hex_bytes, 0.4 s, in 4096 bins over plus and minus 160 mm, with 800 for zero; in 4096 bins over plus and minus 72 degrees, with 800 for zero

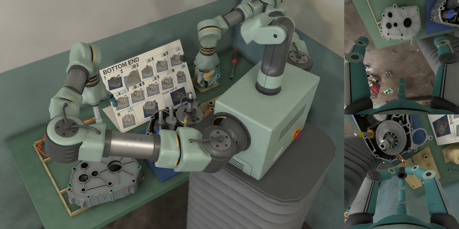R 134 1006 1201, -1 100 0, 51 0 86, 17, tips 0 -14 146, 14 9 146, -17 9 146. L -241 893 892, 0 100 0, 65 0 76, 142, tips 0 82 147, 71 -41 147, -71 -41 147. Base. Camera 1295, 0 70 71, 100 0 0

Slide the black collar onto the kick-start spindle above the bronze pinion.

84D38690B7F97FF711FC48008008008008008008008008007FF7F3802800800800000800800800800800800800800800800800800
